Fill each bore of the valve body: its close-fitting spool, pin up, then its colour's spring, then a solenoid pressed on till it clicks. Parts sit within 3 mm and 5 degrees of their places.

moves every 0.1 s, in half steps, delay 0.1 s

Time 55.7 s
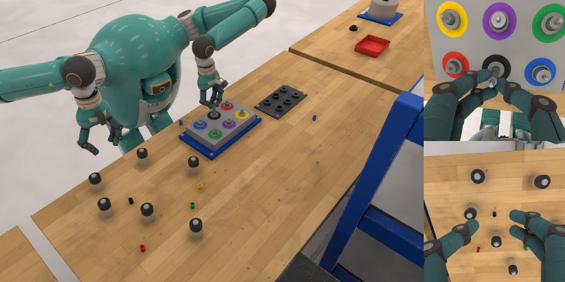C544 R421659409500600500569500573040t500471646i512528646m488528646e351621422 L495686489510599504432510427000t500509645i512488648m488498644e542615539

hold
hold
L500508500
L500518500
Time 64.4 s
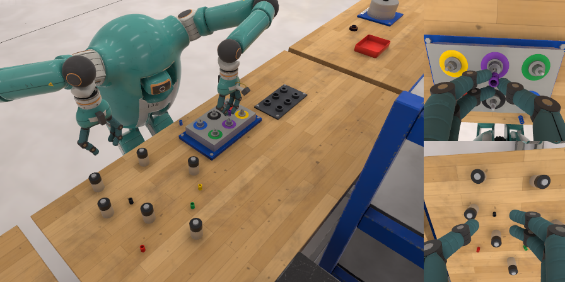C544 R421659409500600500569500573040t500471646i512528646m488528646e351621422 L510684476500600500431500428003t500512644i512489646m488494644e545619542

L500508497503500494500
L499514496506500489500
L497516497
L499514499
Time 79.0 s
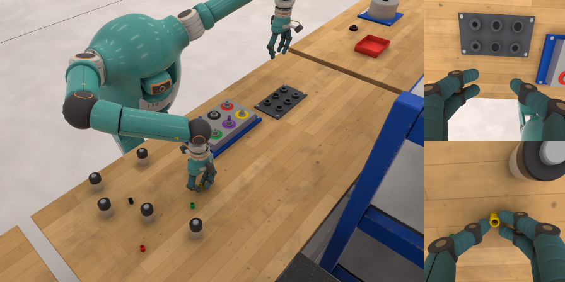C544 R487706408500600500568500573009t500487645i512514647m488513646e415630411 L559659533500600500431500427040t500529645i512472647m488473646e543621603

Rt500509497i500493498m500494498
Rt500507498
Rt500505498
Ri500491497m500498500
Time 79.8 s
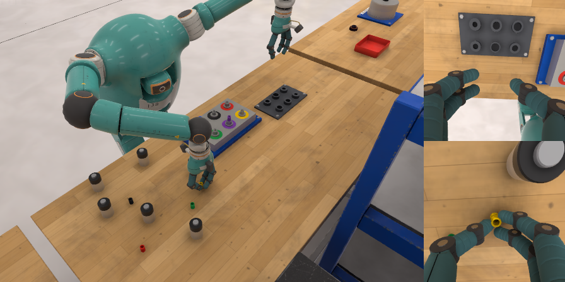C544 R488705410500600500568500573002t500490644i512513647m488506645e415630411 L559659533500600500431500427040t500529645i512472647m488473646e543621603

R533470568
R539468584
R542468586
R543468588e551476532
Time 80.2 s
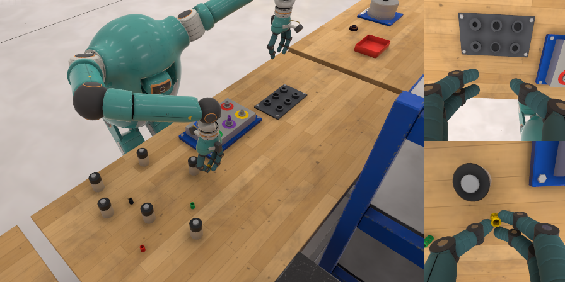C544 R495698425500600500568500573002t500490644i512513647m488506645e421626415 L559659533500600500431500427040t500529645i512472647m488473646e543621603

R542468586e551474537
R541466588e552478539
R541468588e552482542
R543466588
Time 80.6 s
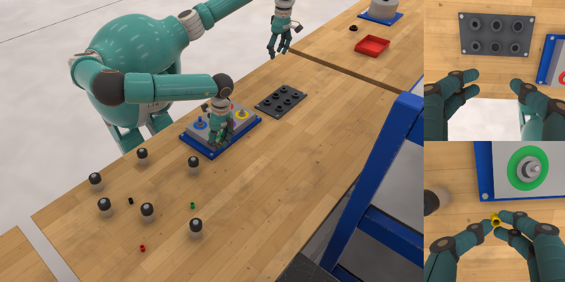C544 R504691444500600500568500573002t500490644i512513647m488506645e433621422 L559659533500600500431500427040t500529645i512472647m488473646e543621603

R542468586
R542466586
R543468588e553486560
R543470588t500505499i500491497e550484566
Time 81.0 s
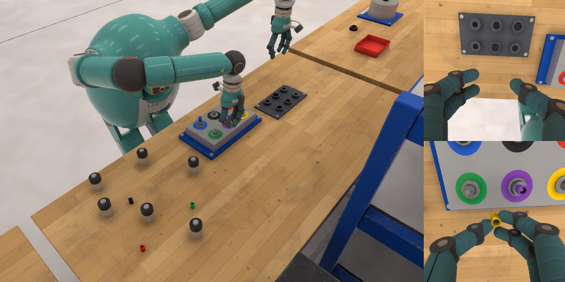C544 R514684463500600500568500573002t500490644i512513647m488506645e444618432 L559659533500600500431500427040t500529645i512472647m488473646e543621603

R543474588e548488570
R542486586
R537498581
R526516555t500504498i500492497
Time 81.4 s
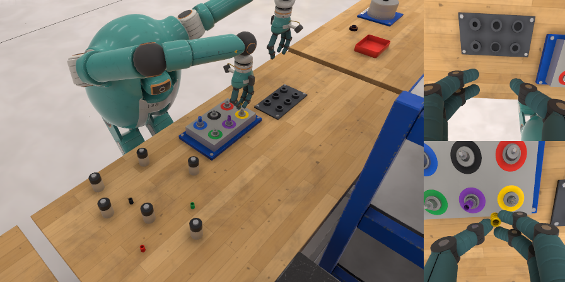C544 R523679482500600500568500573002t500490645i512513647m488506645e455616447 L559659533500600500431500427040t500529645i512472647m488473646e543621603

R515528527t500503499i500493497m500501500
R505522509t500502500i500494498m500502501
Rt500502500
Rt500502499i500495498m500502501
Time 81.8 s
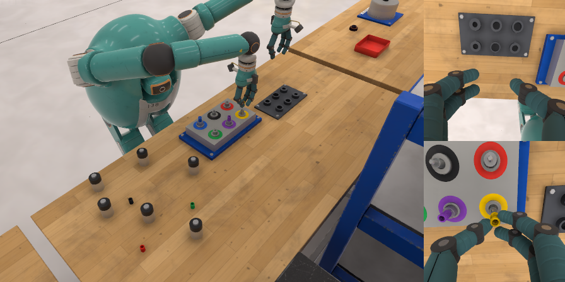C544 R526683488500600500568500573004t500489646i512512647m488507645e460619453 L559659533500600500431500427040t500529645i512472647m488473646e543621603

Ri500496499
R500502500t500502499i500497499m500502501
R500508497501500501500
R499516496t500501499
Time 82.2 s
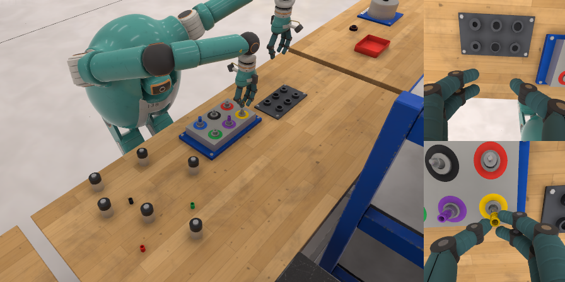C544 R526684488500600500568500573005t500489646i512513647m488509646e460619453 L559659533500600500431500427040t500529645i512472647m488473646e543621603

R499516496i500497499m500501500
R499512499
R500510500t500504499i500496499m500499500
R500510500t500507498i500493498m500497499
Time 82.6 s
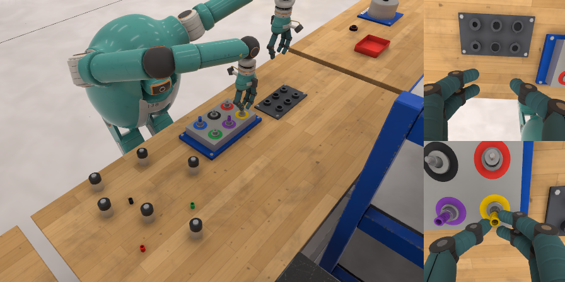C544 R526687487500600500568500573006t500488645i512513647m488510646e460621452 L559659533500600500431500427040t500529645i512472647m488473646e543621603

R500508500t500508497i500492497m500495498
R500506500t500506497i500493497m500497498
R500504500t500503499i500494498m500500499
Rt500501500i500495498m500502501
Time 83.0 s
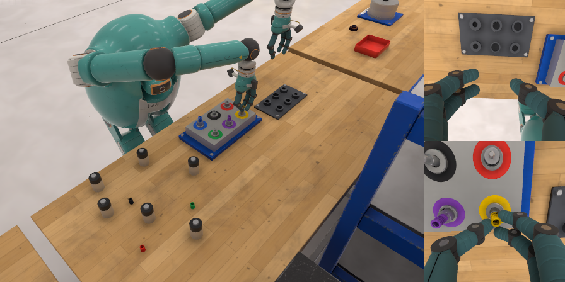C544 R526688487500600500568500573002t500490645i512513647m488506644e460622452 L559659533500600500431500427040t500529645i512472647m488473646e543621603

Rm500503501
Rm500502501
Rt500501500i500497499
R500502500i500499500m500499500
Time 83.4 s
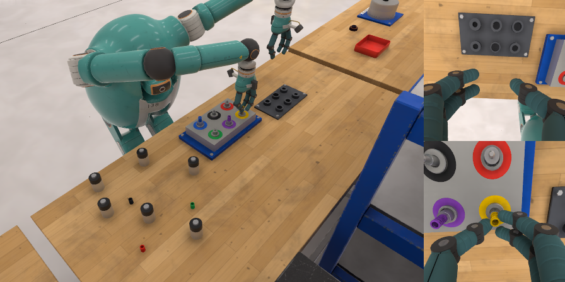C544 R526688487500600500568500573004t500489646i512513647m488508645e460622452 L559659533500600500431500427040t500529645i512472647m488473646e543621603

Rt500499500i500501500m500500499
Rt500498500i500502500m500501500
Rt500497500i500504500m500504500
Rt500496500i500505500m500505501
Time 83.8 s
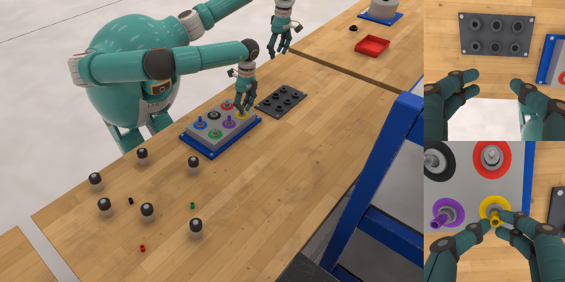C544 R526689487500600500568500573007t500487646i512514647m488509645e460622452 L559659533500600500431500427040t500529645i512472647m488473646e543621603

Rt500488500i500511500m500513501
Rt500488500i500509500m500513501
R500498500
R500482500m500506500e494486503
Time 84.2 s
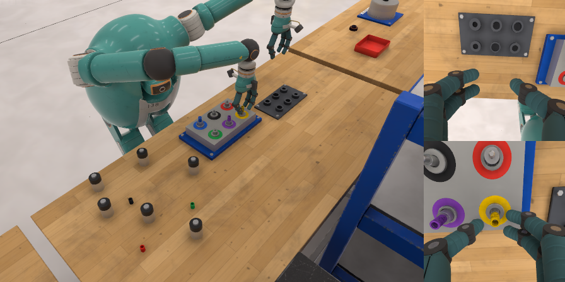C544 R526689487500600500568500573030t500476646i512524647m488521646e460622452 L559659533500600500431500427040t500529645i512472647m488473646e543621603

R499464496t500499499m500503500e493476504
R490446474e481472485
R476444448e465470462
R465462421e453474443
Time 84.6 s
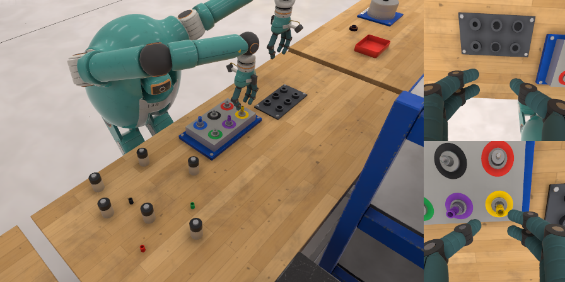C544 R524680483500600500568500573034t500474645i512525647m488525646e458618451 L559659533500600500431500427040t500529645i512472647m488473646e543621603

R457492406e447490432
R455510402e445502429
R455516402e444504434
R455522405
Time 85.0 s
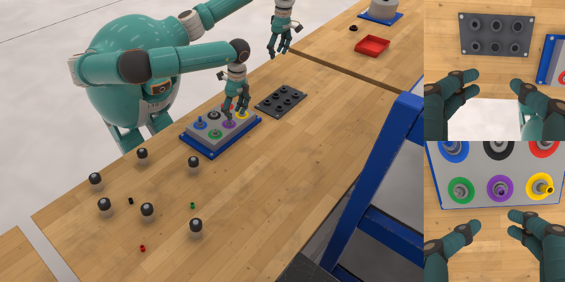C544 R515678463500600501568499573034t500474645i512525647m488525646e447615437 L559659533500600500431500427040t500529645i512472647m488473646e543621603

R454522403
R454522401
R455522402e442510455
R455522402
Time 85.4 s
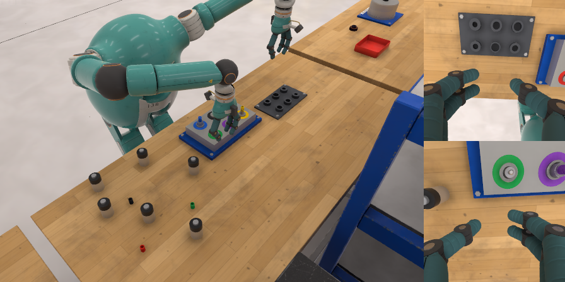C544 R505683442500600501568500573034t500474645i512525647m488525646e435618425 L559659533500600500431500427040t500529645i512472647m488473646e543621603

R455520405
R455522402
R457522404e449512474
R457522404
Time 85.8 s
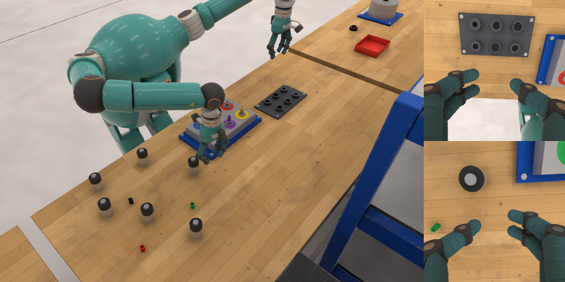C544 R495688421500600501568500573034t500474645i512525647m488525646e422622416 L559659533500600500431500427040t500529645i512472646m488473646e543621603

R457520404
R457520404
R459520409
R466516428e475510491
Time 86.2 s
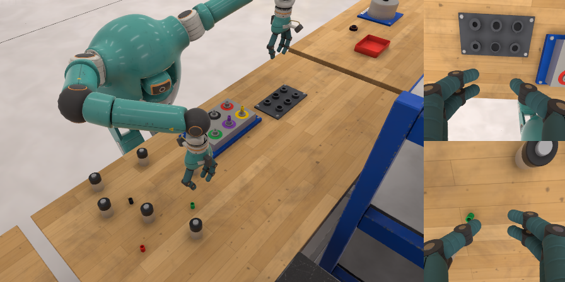C544 R485693401500600501568500573034t500474645i512525647m488525646e413625412 L559659533500600500431500427040t500529645i512472647m488473646e543621603

R476510451
R490504474
hold
hold
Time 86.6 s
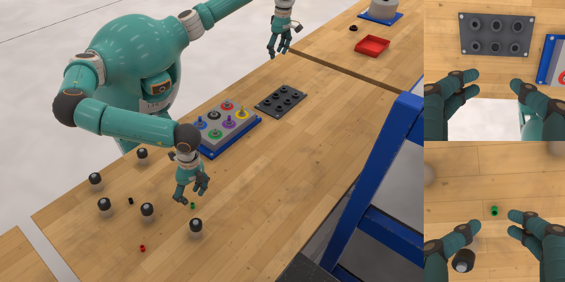C544 R481694391500600501568500573034t500474645i512525647m488525646e410627410 L559659533500600500431500427040t500529645i512472647m488473646e543621603

hold
hold
R503520500499500499500t500503500i500495499m500497500
R506540497t500504500i500494499m500496500
R503548497t500504500m500496500
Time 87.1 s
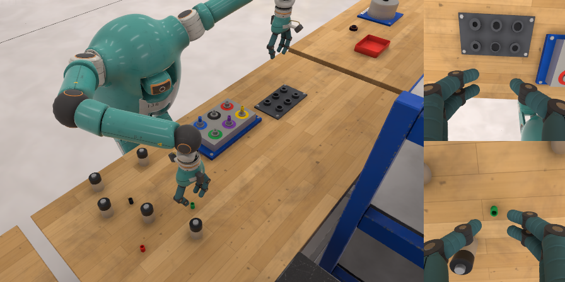C544 R481697391500600500568500573031t500475645i512523647m488524646e410628410 L559659533500600500431500427040t500529645i512472647m488473646e543621603

R501542499t500504500i500496500m500496500
R499532501t500501500i500499500m500499500
R500518500t500504499i500497499m500497499
R500508500t500501500i500499500m500500501
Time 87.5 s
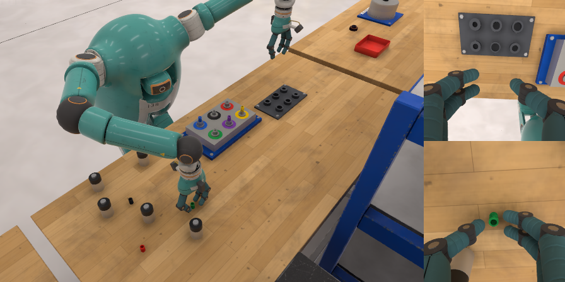C544 R482705391500600500568500573024t500479645i512519646m488520646e411632409 L559659533500600500431500427040t500529645i512472647m488473646e543621603

Rt500503499i500497499m500498499
Rt500500501i500500501m500499501
Rt500501500i500499500m500499500
Rt500501501i500499501m500498501
Rt500504500i500496500m500495500
R500500497i500496500
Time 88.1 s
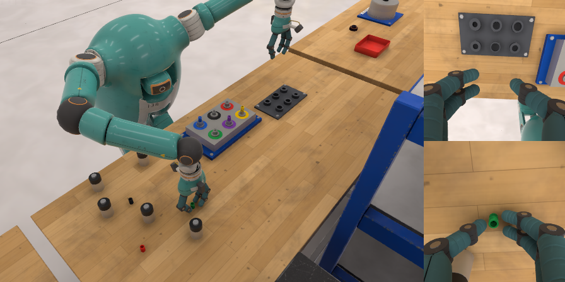C544 R482706391500600500568500573019t500481645i512517646m488518647e411633409 L559659533500600500431500427040t500529645i512472647m488473646e543621603

Rt500505500i500495500m500495500
Rt500504500i500496500m500496500
Rt500502499i500498499m500498499
Rt500505498i500496498m500495498
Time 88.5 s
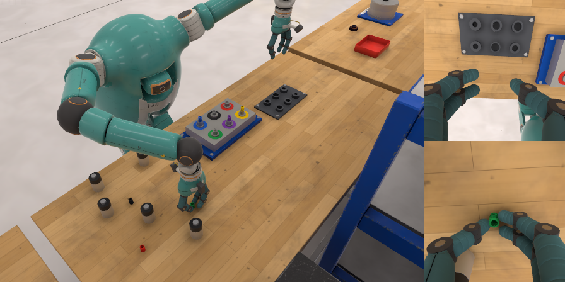C544 R482706391500600500568500573009t500486645i512512647m488513647e411633409 L559659533500600500431500427040t500529645i512472647m488473646e543621603

Rt500508497i500494498m500494498
Ri500494498
Ri500493498
R501496501i500491497m500498499
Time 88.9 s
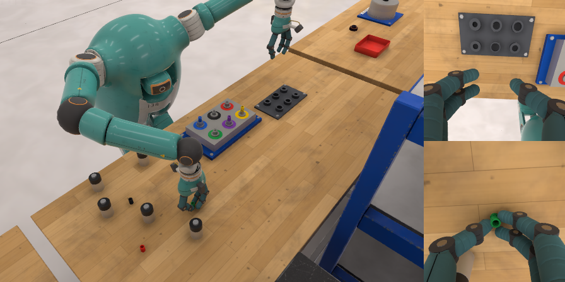C544 R482706391500600500568500573003t500490644i512513646m488507645e411633409 L559659533500600500431500427040t500529645i512472647m488473646e543621603

R501486507
R504472519e501478504
R511464547
R521462576
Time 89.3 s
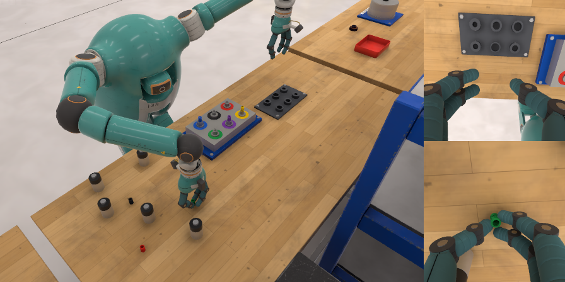C544 R482703393500600500568500573002t500490644i512512647m488505644e411631410 L559659533500600500431500427040t500529645i512472647m488473646e543621603

R525464591
R525466597
R525468600e528472518
R526470601e533470521 Le497492500
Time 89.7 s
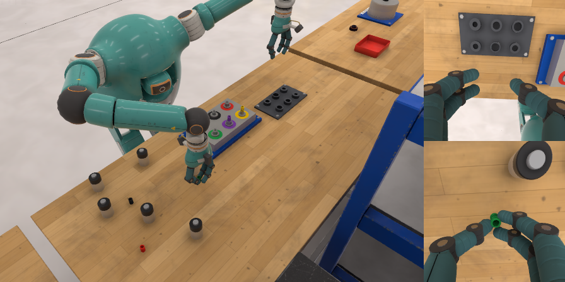C544 R487695411500600499568500573002t500490644i512512647m488505644e413626412 L559659533500600500431500427040t500529645i512472647m488473646e543621603

R526470599e536476521
R526470599e540474526
R526474599501500501500
R525472597
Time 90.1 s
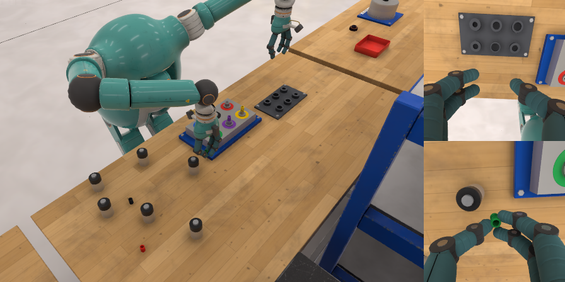C544 R493689433500600500568500573002t500490644i512512647m488505644e421619417 L559659533500600500431500427040t500529645i512472647m488473646e542621603

R525472597
R525478591e547482536
R520492571e537484531
R512502549
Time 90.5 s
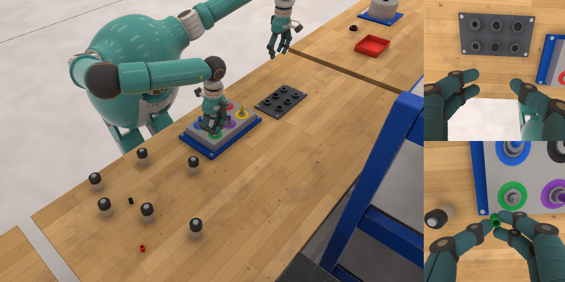C544 R499683453500600500569500573002t500490644i512512647m488505644e431615424 L559659533500600500431500427040t500529645i512472647m488473646e542621603

R505504523
hold
hold
hold
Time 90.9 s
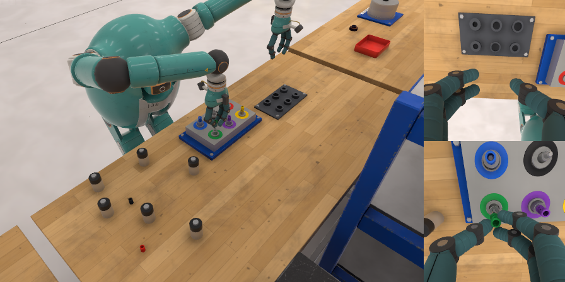C544 R500683460500600500569500573002t500490644i512512647m488505644e435614427 L559659533500600500431500427040t500529645i512472647m488473646e542620603

R499510496511500498500
R497520494520500495500
R497520494516500496500t500504499i500490496
R499512499507500499500
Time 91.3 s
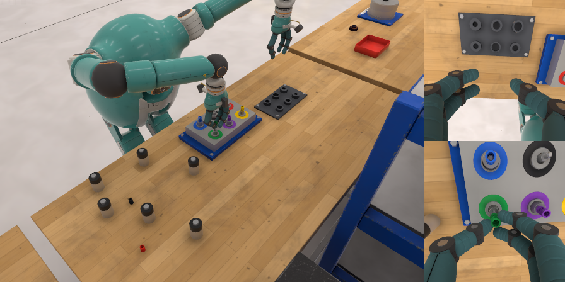C544 R500686459502600507568494573002t500490644i512512647m488505644e432617424 L559659533500600500431500427040t500529645i512472647m488473646e542620604

R501510501
R501510501
R500510500
R499508499
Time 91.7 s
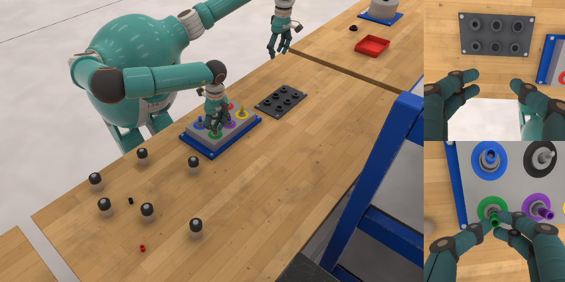C544 R500688459502599510568491572003t500489645i512511646m488505644e432619422 L559659533500600500431500427040t500529645i512472646m488473646e542620604

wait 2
R500500500
hold
Ri500493497
R500502500t500502499i500498499
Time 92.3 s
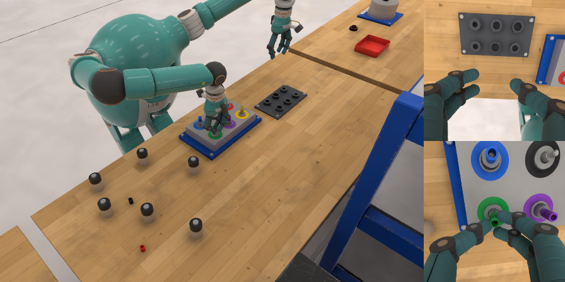C544 R500689459502599510568491572003t500489645i512511646m488505644e432620422 L559659533500600500431500427040t500529645i512472647m488473646e542620604

Rt500499500i500501500m500501500
Rt500497500i500502500m500502500
Rt500496500i500503500m500504500
Rt500496500i500504500m500505500
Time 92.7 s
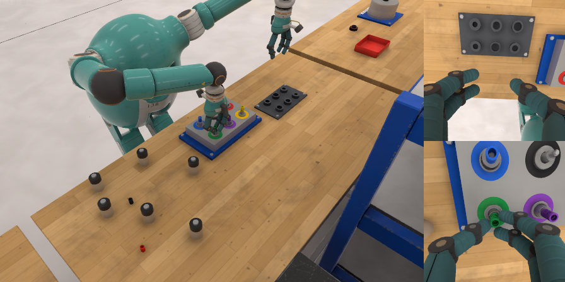C544 R500689459502599510568491572006t500487645i512514647m488507644e432620422 L559659533500600500431500427040t500529645i512472647m488473646e542620604

Rt500488500i500511500m500515502
Rm500515502
R500498500m500512502
R500482500
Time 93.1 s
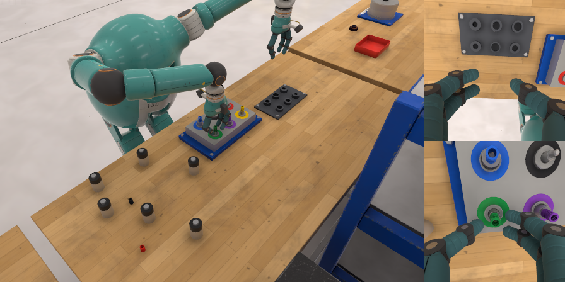C544 R500689459502599510568491572029t500476645i512523647m488520646e432620422 L559659533500600500431500427040t500529645i512472647m488473646e542620604

R496466496m500503501
R477454478497496500500
R455454457497494500500e444474481
R436470437497492500500e425482472
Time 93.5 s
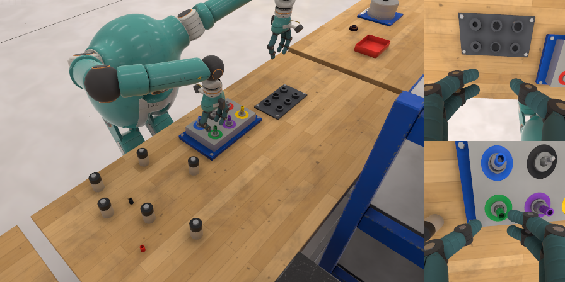C544 R497682456502600509567492574033t500474645i512525647m488524647e429617421 L559659533500600500431500427040t500529645i512472647m488473646e542620604

R425492428499492501500e414496466
R423508426497492503500e415508467
R423510426496492501500e416506474
R422516425496490501500
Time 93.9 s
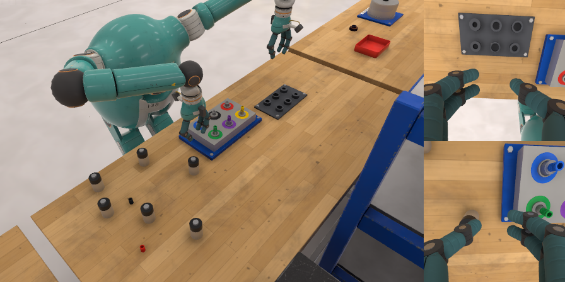C544 R481680441502600507563493578033t500474645i512525647m488524647e411615415 L559659533500600500431500427040t500529645i512472647m488473646e542620604

R423512426497490500500
R423516426496492501500
R425514428496492501500
R423514426496492501500e416510501
